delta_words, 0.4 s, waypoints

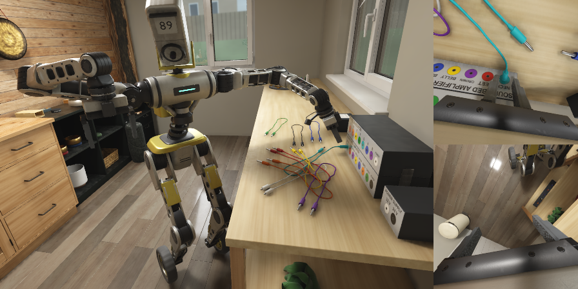R -320 247 684, 0 100 0, 85 0 53, 110. L 515 437 1034, 45 88 -13, 27 0 96, 28. Base. Camera 507, -2 38 92, 100 6 0

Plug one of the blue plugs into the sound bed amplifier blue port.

R right 0 L left 21 up 29 away 45 tipaway 9 cw 20 tipleft 17 B500500500
